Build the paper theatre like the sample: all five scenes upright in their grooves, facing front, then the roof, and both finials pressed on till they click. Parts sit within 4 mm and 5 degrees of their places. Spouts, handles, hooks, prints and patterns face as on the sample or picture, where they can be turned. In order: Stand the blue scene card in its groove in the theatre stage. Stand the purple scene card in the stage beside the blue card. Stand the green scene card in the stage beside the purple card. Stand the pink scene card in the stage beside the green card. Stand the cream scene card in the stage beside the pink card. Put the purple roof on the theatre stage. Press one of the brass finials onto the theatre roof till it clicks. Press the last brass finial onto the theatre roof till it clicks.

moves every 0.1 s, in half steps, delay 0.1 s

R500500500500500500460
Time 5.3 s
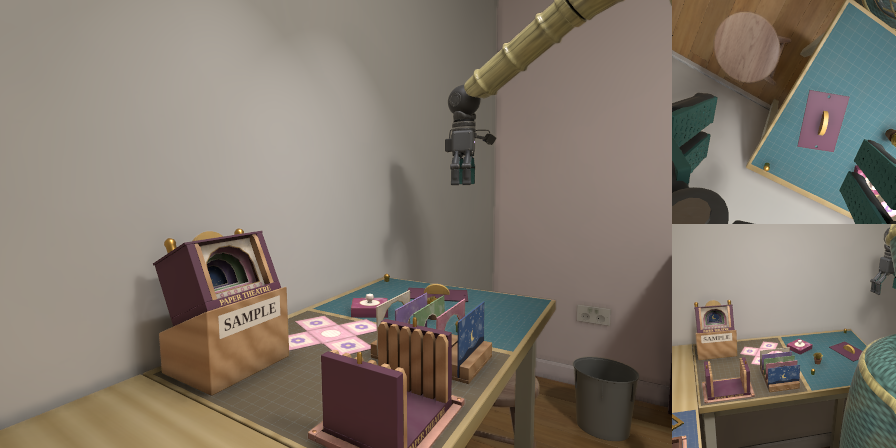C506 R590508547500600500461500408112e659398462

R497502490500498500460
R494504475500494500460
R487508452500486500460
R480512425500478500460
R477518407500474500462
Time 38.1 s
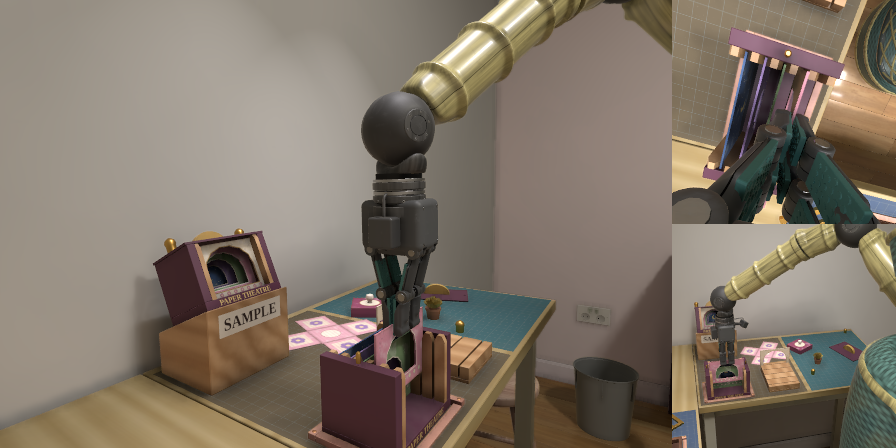C506 R520548378501600500581499441001e611423418

R500536500
R500522500502500501510
R500510500
hold
R500502500
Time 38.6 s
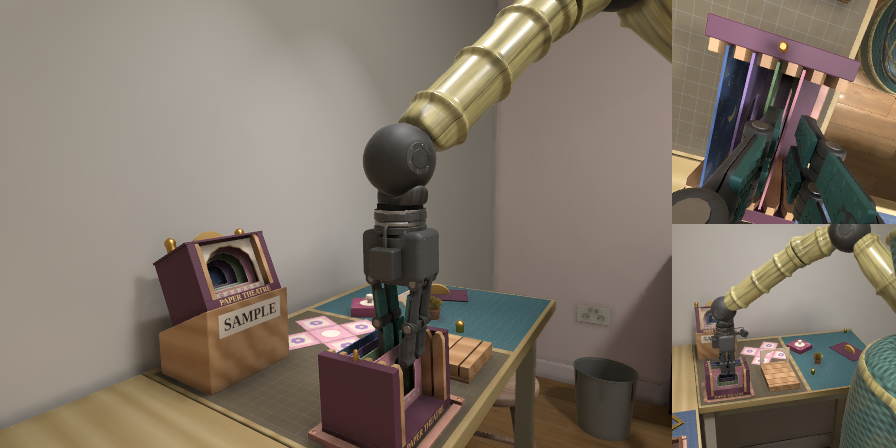C506 R520553377500600501581500441016e609425416

hold
R499502502500500500493
hold
hold
hold
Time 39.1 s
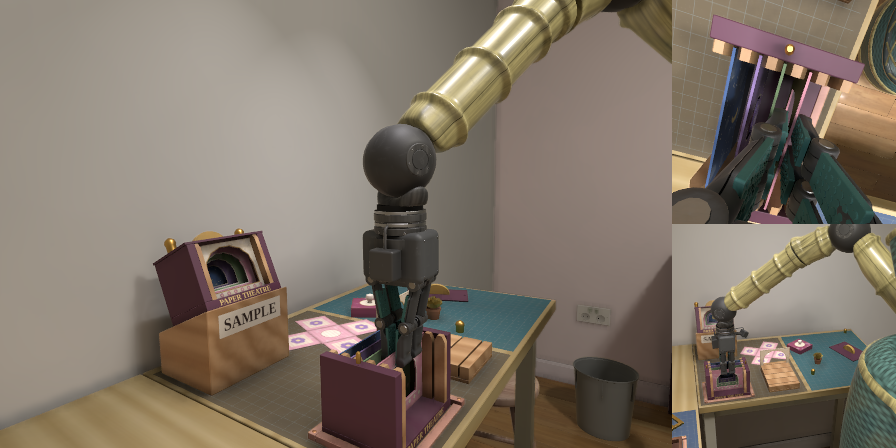C506 R520554378500600500581500441007e609425416

hold
R501482498
R502464501
R503442512
R503434528
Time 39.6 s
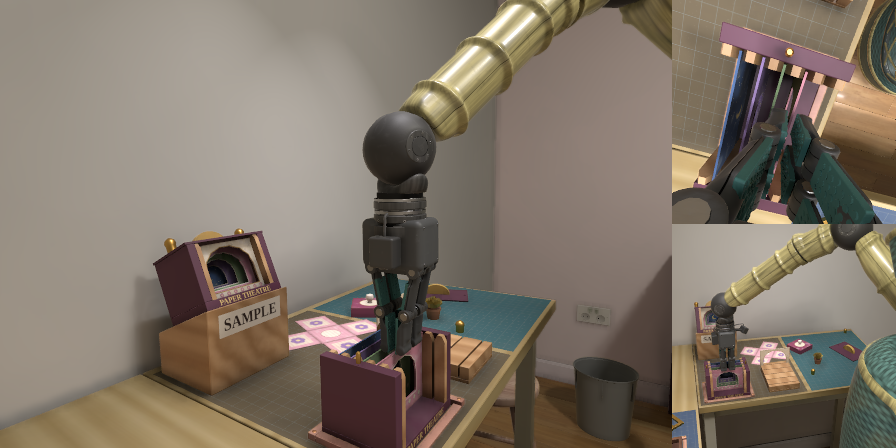C506 R520547379500600501581500441007e612422418

R505454561
R510484590498500499514
R512504604
R512508607
R512508604
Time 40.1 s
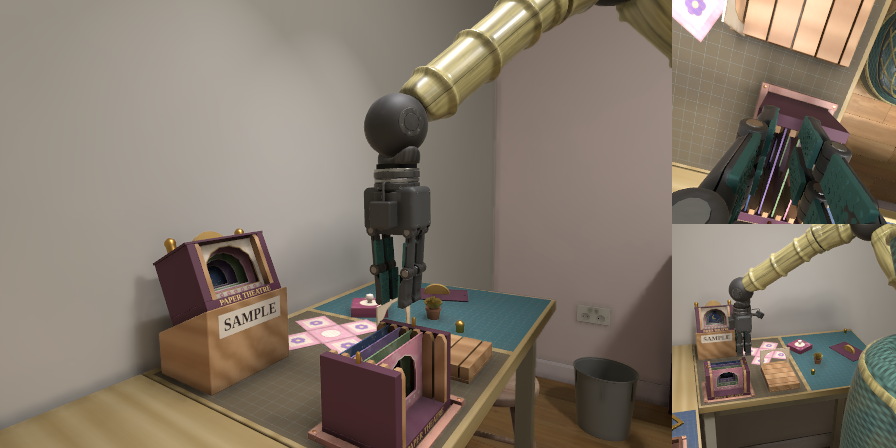C506 R522542402500600500581500441022e618417433

R512508604e516502569
R510512606e515504568
R511512601e515504561
R510510590
R507508577
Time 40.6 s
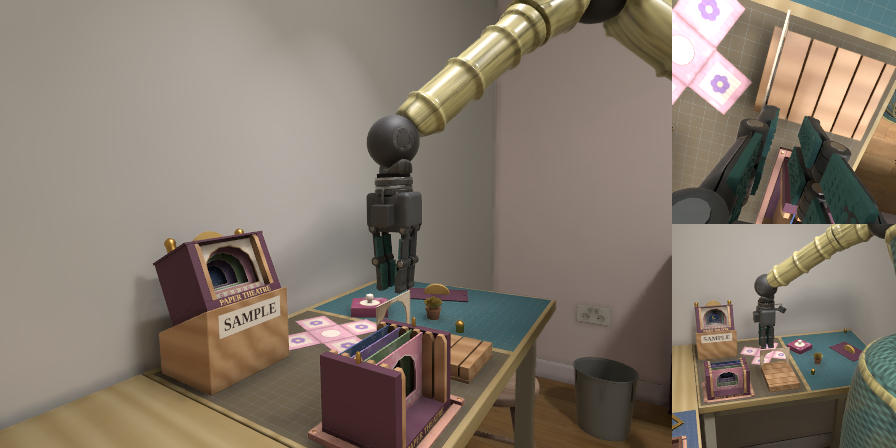C506 R525545430500600499581500441021e622419452

R505506555
R504504534
R503502512
hold
hold
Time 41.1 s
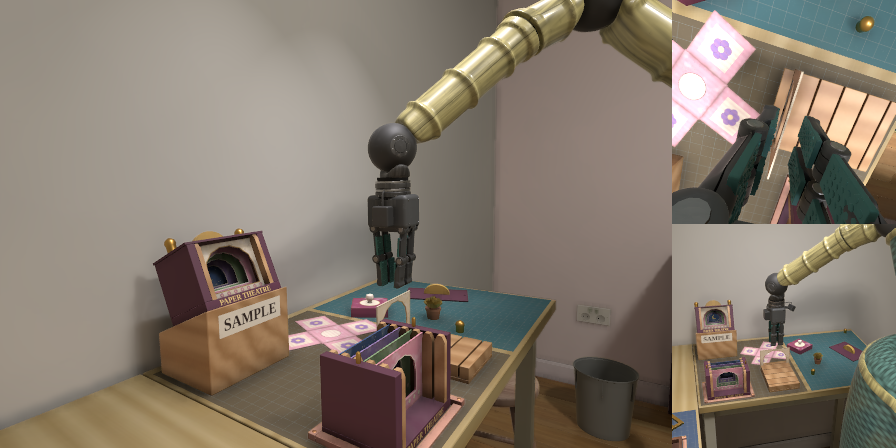C506 R526546439500600500581500441021e623419456

R498510499
R498524499
R498534499
R500536497
R500530497
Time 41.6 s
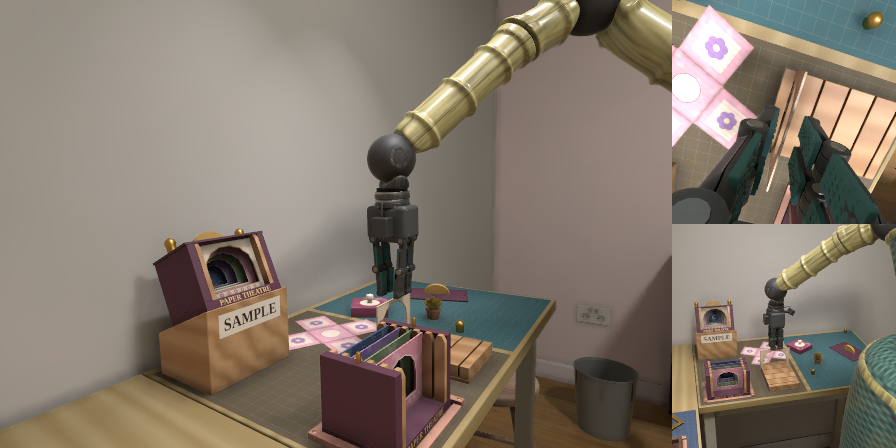C506 R526552439500600500581500441021e620422456

R501522498
R500510500
hold
R500498500500500500479
R500500500
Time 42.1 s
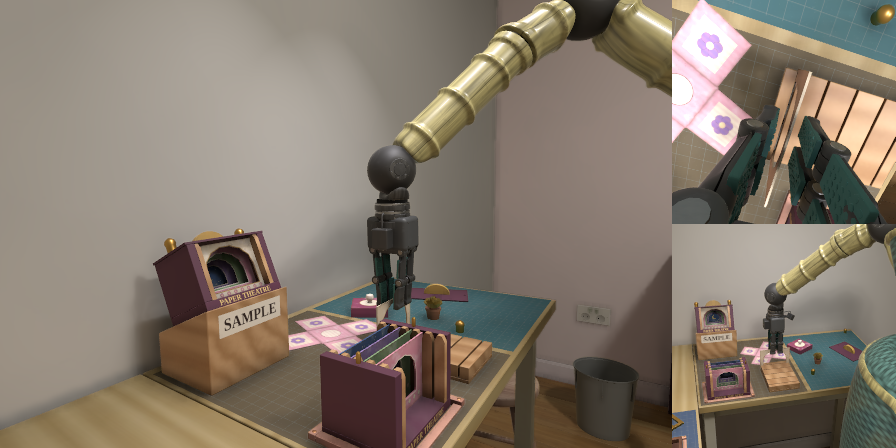C506 R526555439500600500581500441019e619424456

R500502500
hold
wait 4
R500498500
R500486500
R500466497
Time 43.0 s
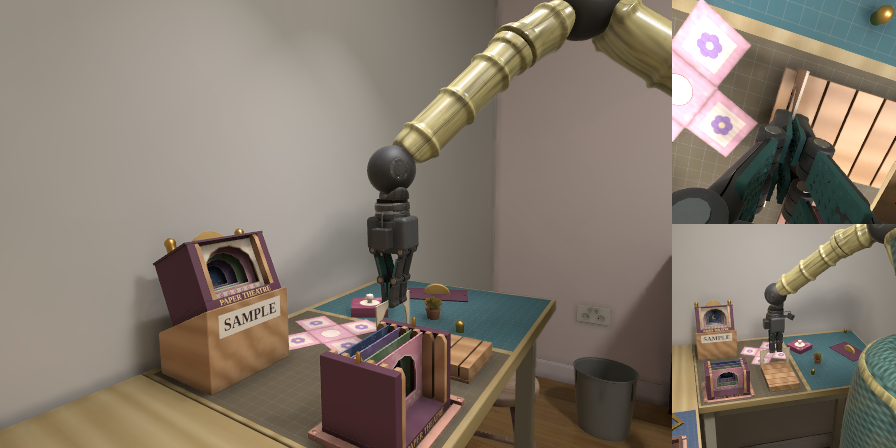C506 R526555439501600500581499441001e620423456

R500436497
R501414498
R500400500
R499400494
R498414470500500500500
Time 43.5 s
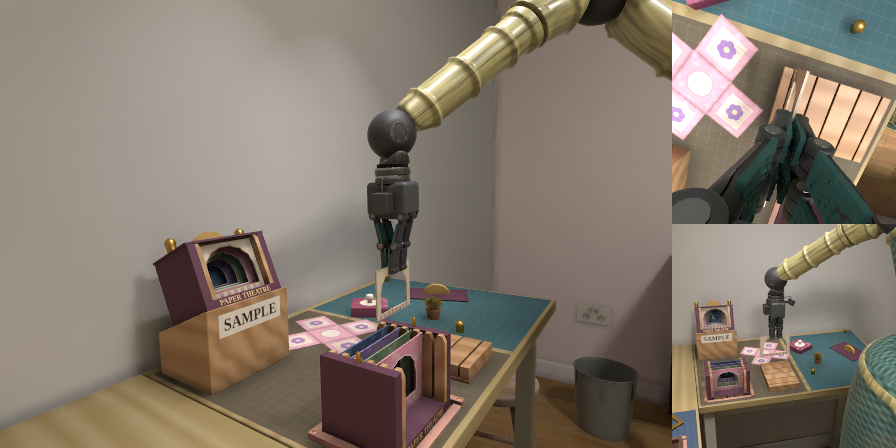C506 R526534439500600500581500441001e629414455

R498436442e516478474
R497466418e500486459
R496492402
R496504397
R497504395
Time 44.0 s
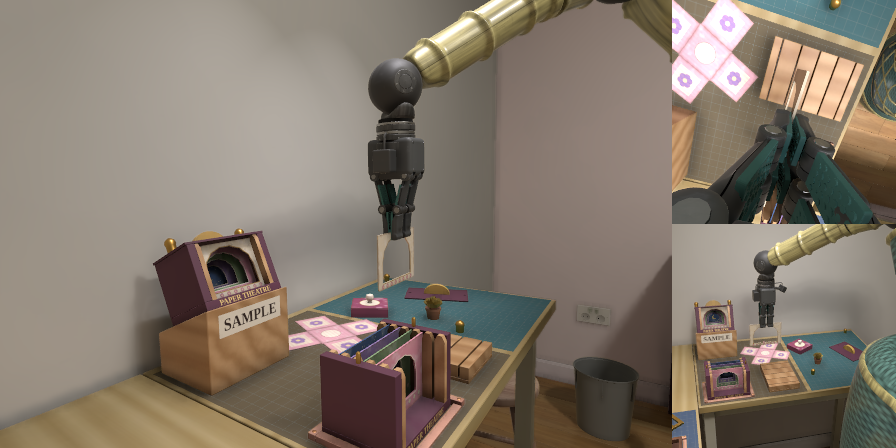C506 R525523418500600500581500441001e629410442

R496502397
R496502397
R496504397
R496504399
R497504411
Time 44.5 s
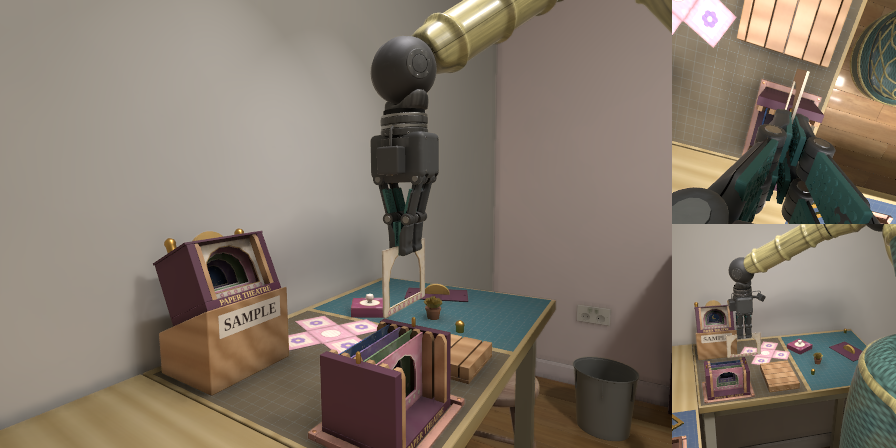C506 R524524390500600500581500441001e624411424

R497508426
R497514452
R499516479
R499510494
hold
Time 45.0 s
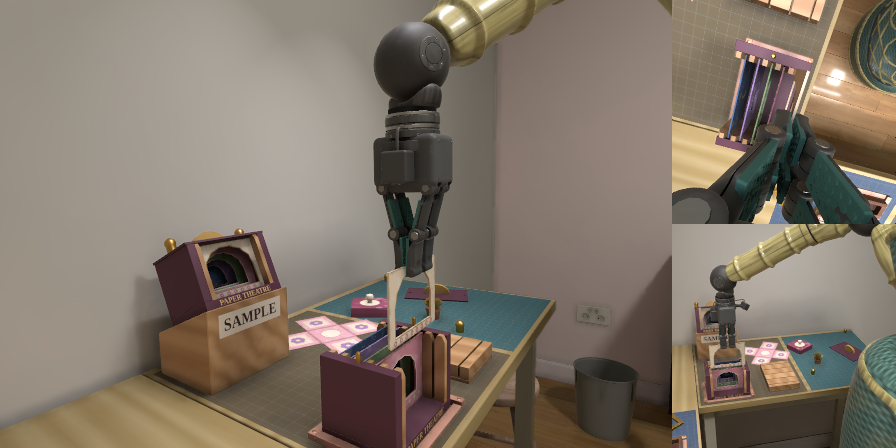C506 R523527376500600500581500441001e621413417

hold
R501508498
R500518497
R500524497
R498528499
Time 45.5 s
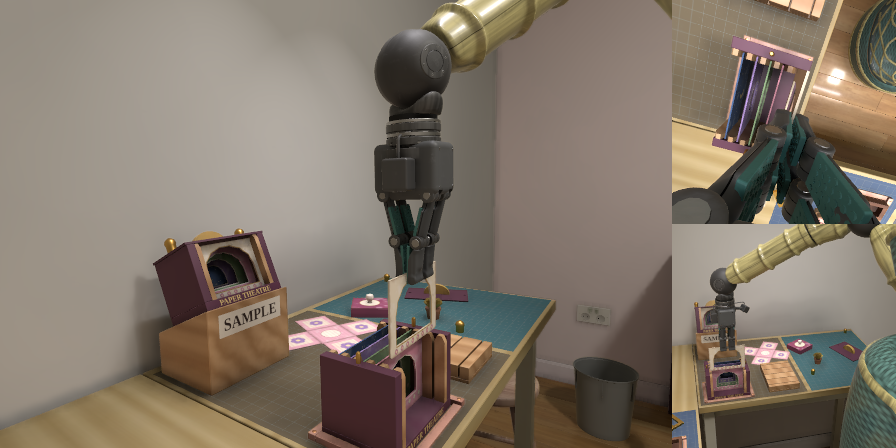C506 R523529375500600500581500441001e620414416

R500538500
R501550498
R500560497
R500564500
R502560501
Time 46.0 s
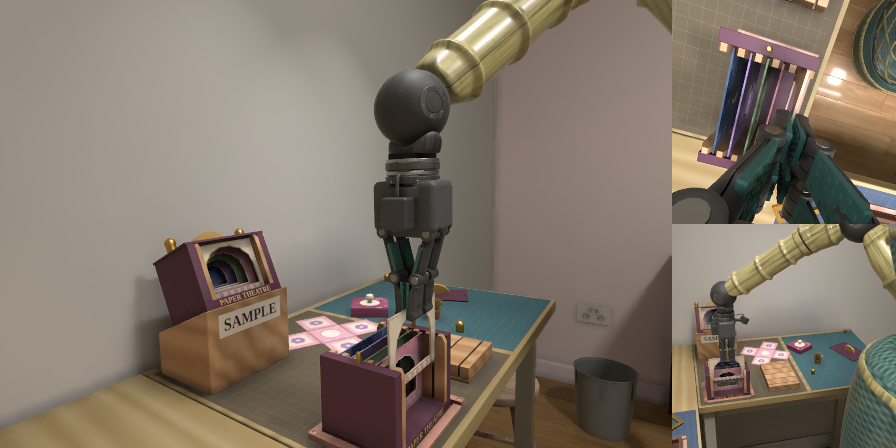C506 R523543375500600500581500441001e614419415

R500550500
R500536500
R500524500502498501510
R500510500
R500504500500500500500
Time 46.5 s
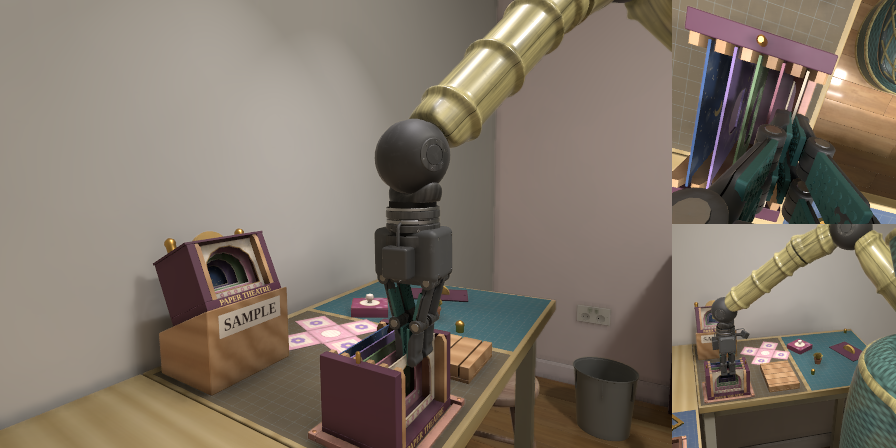C506 R523553375500600500581500441008e611423413

hold
hold
R499502502500500500493
hold
hold
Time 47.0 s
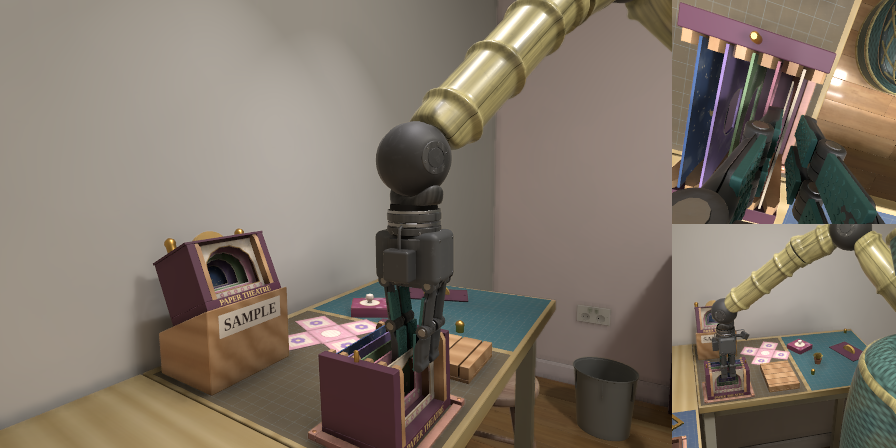C506 R523554375500600500581500441007e611423414

hold
hold
hold
R500482500
R502462501
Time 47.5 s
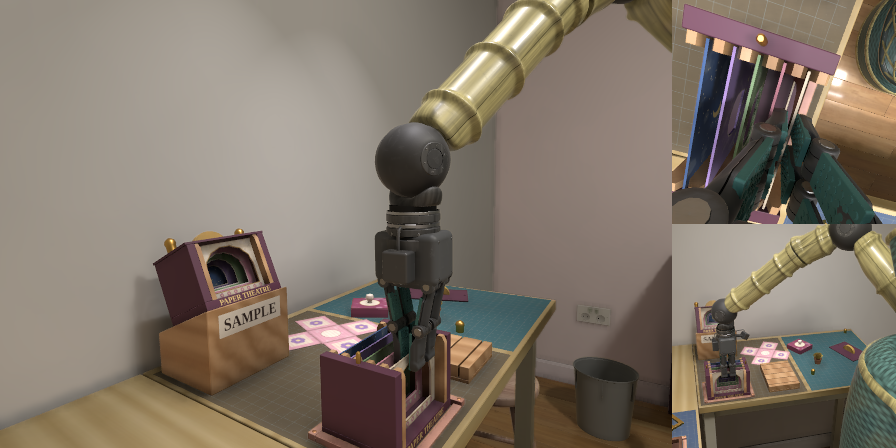C506 R523553375500600500581500441007e611423414

R504440514500504500500
R509432530500508500500
R520454562500514500500e536466542
R527482591500520500533
R530496603500524500500
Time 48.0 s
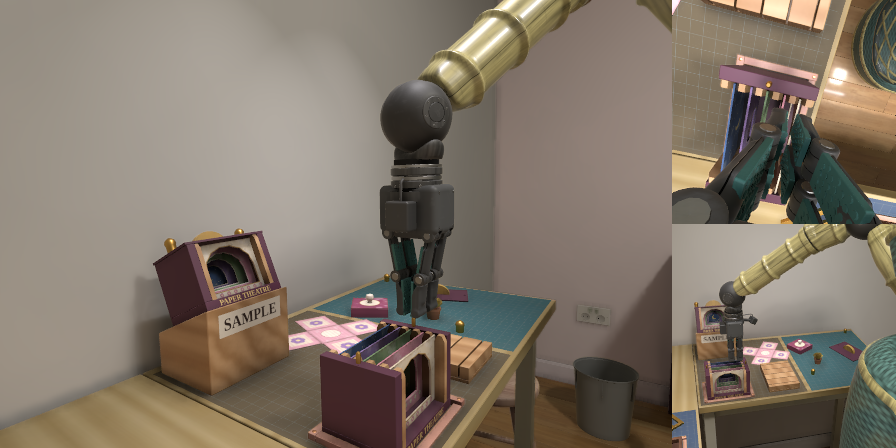C506 R527540388500600500574500433008e620414422

R532498605500524500500
R531500602500524500500
R532500605501524498500
R532500605501524498500
R530500603500524500500
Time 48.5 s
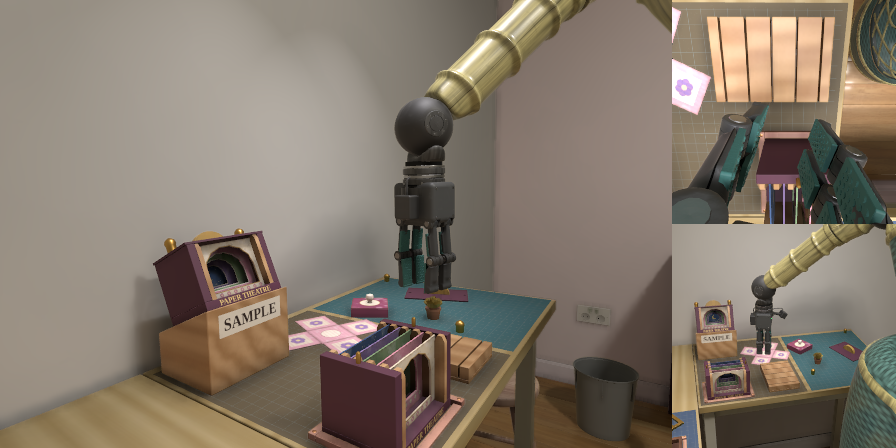C506 R536540417500600500556500417040e629408436

R530500603500524500500
R531502602501524498500
R531506602503524500500
R528510602503524500500
R531514602500524500500
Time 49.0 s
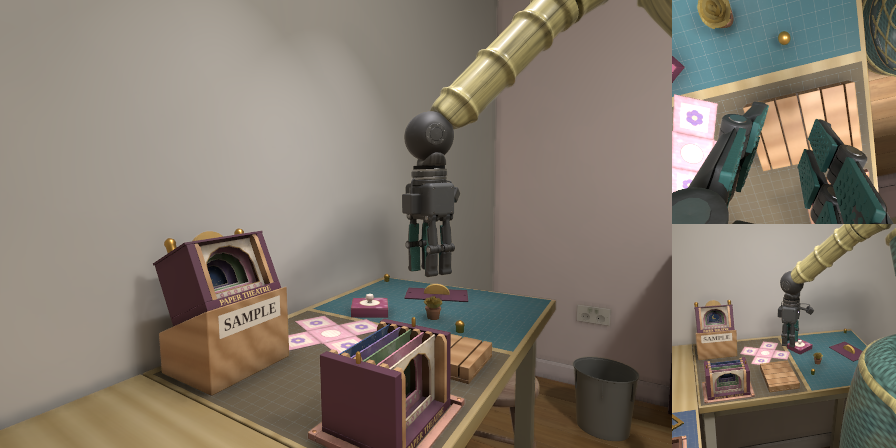C506 R544542446500600500536500407040e636406448

R531516602500524500500
R530516603501524498500
R530518601501524498500
R530520601502524501500
R530518601502524501500
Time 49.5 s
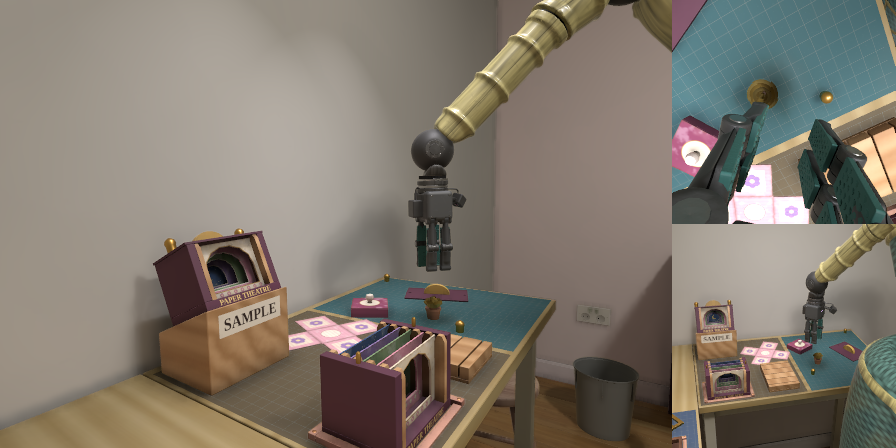C506 R553547475500600499513499401040e641408460

R530518601501524498500
R530518601501524498500
R530518601502524501500
R530518601502524501500
R530518601503524500500e511520547
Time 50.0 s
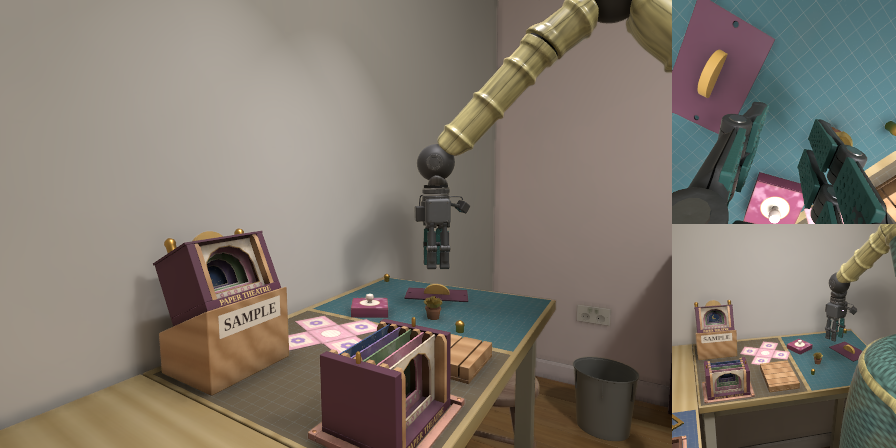C506 R561552504500600499490499401040e644412473

R529522598501522498500e508524547
R525528584500518500500
R517534565502516501500
R510534536
R504528511
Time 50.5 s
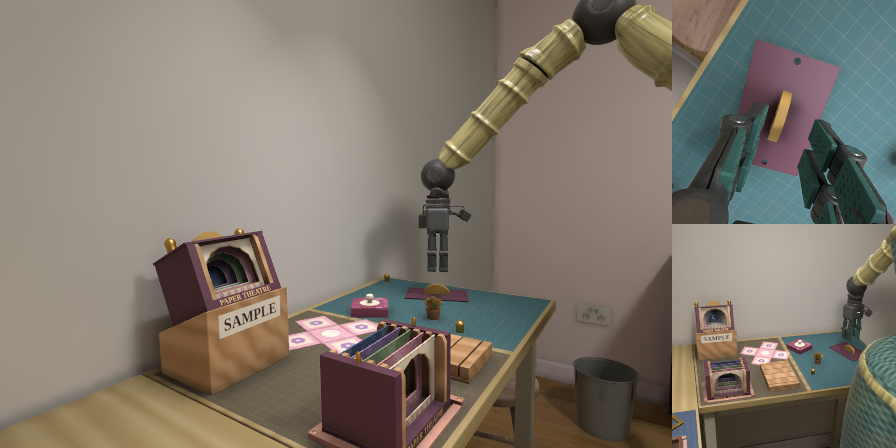C506 R567560524500600500474499403040e644419484

R501514498
hold
hold
hold
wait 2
R500498497
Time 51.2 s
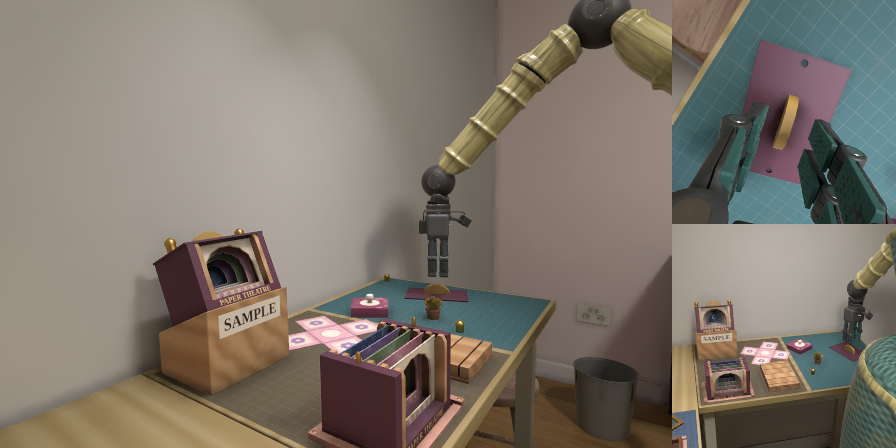C506 R567562524500600500474500403040e643420484

hold
hold
hold
R501514498
R504528498
R505540497
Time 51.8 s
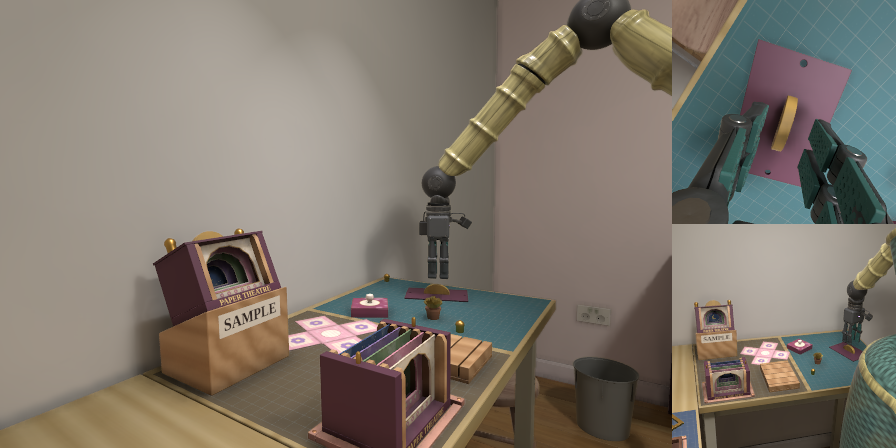C506 R568565524500600500474500403040e642421484

R505542497500502500500
R504536498
R500524500500500500460
R500512500
R501506498
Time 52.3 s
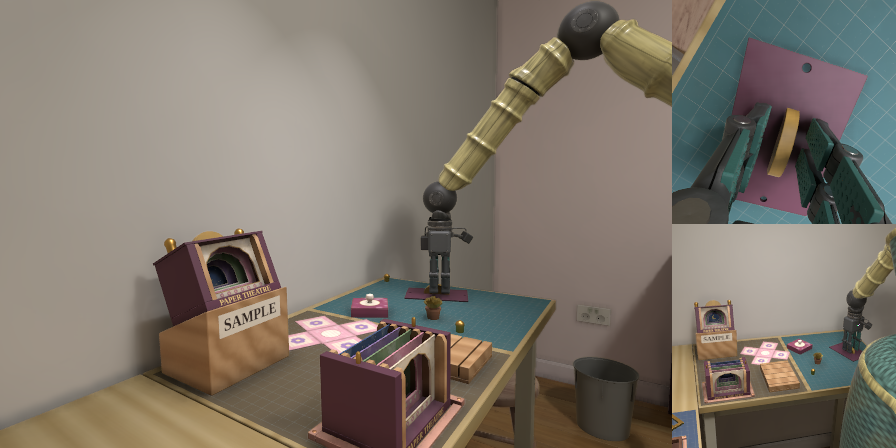C506 R568574523500600500473500404014e639425486

hold
hold
hold
R498484499
R498464499
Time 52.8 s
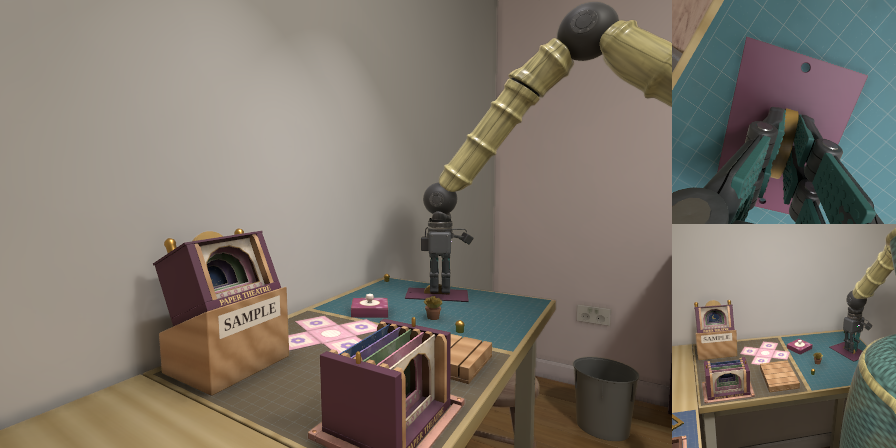C506 R568573523500600500473500404011e639424486

R497434488500498500500
R491416473500494500500
R481422447501486498500
R473440422501480498500
R467454413500480500500
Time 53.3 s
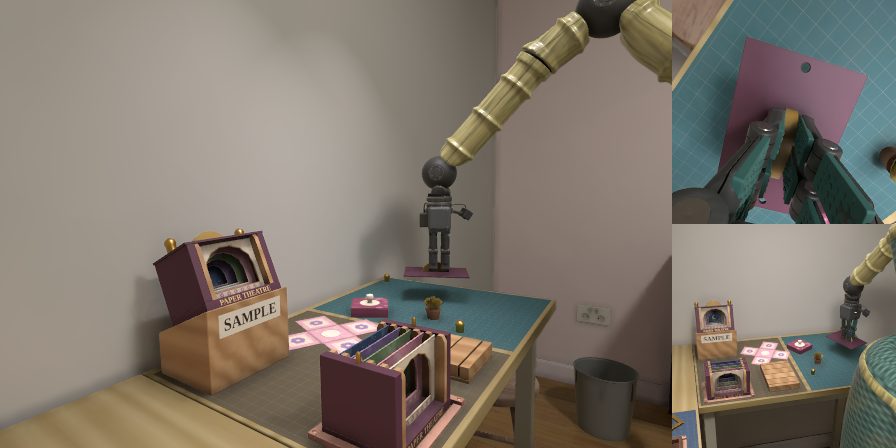C506 R564554512500600501483501401011e644413476

R466456409498478499500
R467458407498476499500
R467460407500478500500
R465464406499478502500
R465468406497476500500e497488472
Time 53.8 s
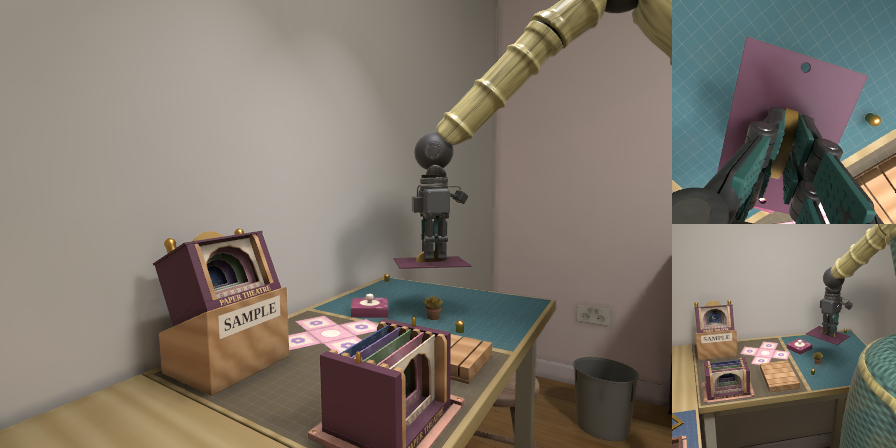C506 R555543486500600501505501400011e644407463

R464474404498476499500e492492471
R464480404500476500500
R463488402500476500500
R465492400497476500500
R465496400497476500500
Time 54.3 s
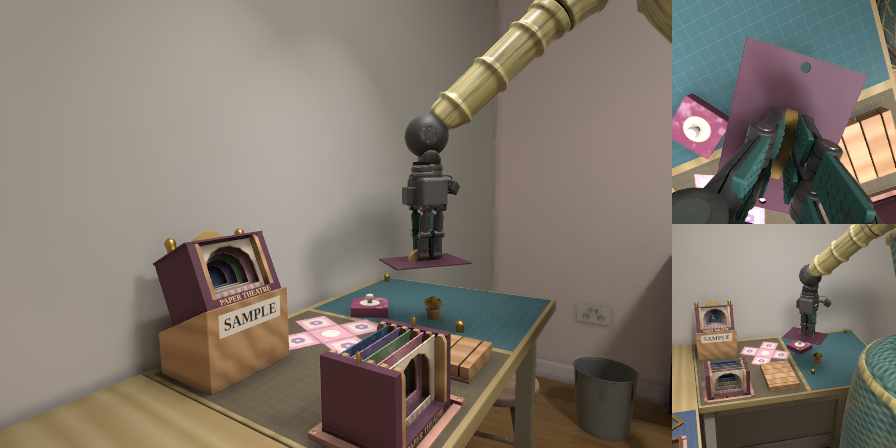C506 R545538459500600501528500404011e639406453

R463500402499476502500
R463500399500476500500
R465500400500476500500
R463502402499476502500
R463500402499476502500
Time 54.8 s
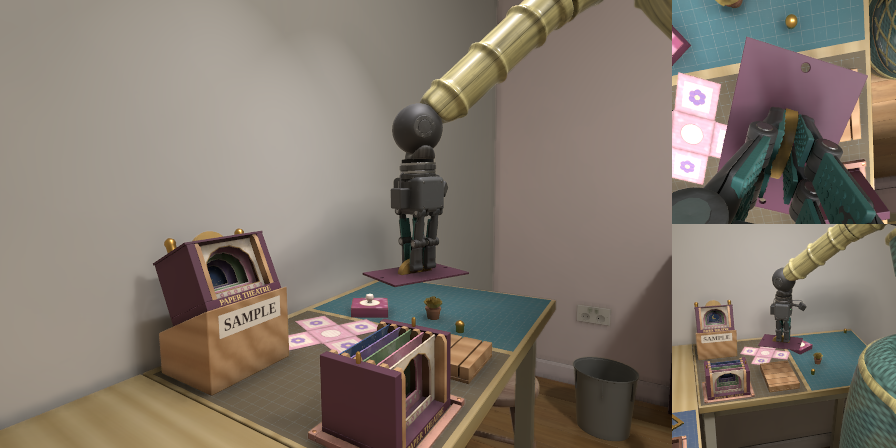C506 R535538431500600501549501413011e631408441

R463500402498476499500
R463500399498474499500
R462502400499474502500
R465500400499476502500
R466500399500476500500
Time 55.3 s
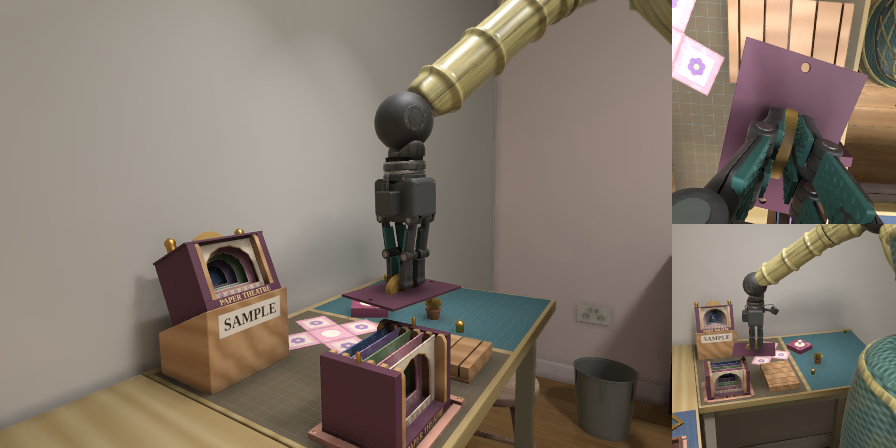C506 R525538404500600500569500427011e621414429

R465500403500476500500
R467504413499478502500
R474510430499482502500
R484514456499490502500
R493518479499496502500
